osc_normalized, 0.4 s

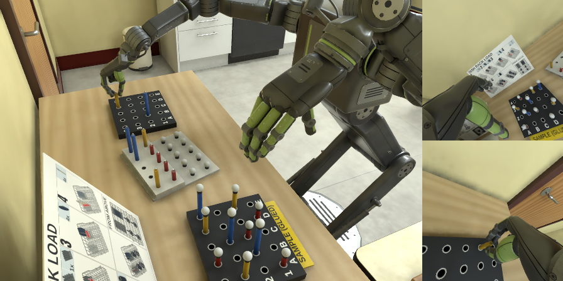R 659 -378 84, -1 0 -100, 87 -49 0, 12, tips 15 33 125, 24 59 126, 6 62 125, -10 41 61, -22 41 55. L 477 369 360, 0 0 -100, -100 0 0, 96, tips 15 12 123, 21 -106 124, 4 -106 125, -13 -107 122, -28 -104 102. Base. Camera 736 717 678, -30 -73 -61, -93 38 0

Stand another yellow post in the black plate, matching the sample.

[-0.021, 0.127, 0.210, 0.000, 0.000, 0.000, 0.53, 0.000, 0.000, 0.000, -0.006, -0.004, 0.000, 0.000, -0.019, -0.001, 0.000, -0.008, 0.019, 0.000, 0.000, 0.006, 0.000, 0.000, 0.000, 0.000, 0.000, 0.000, -1.00, 0.000, 0.000, 0.000, 0.000, 0.000, 0.000, 0.000, 0.000, 0.000, 0.000, 0.000, 0.000, 0.000, 0.000, 0.000, 0.000, 0.000, 0.000]
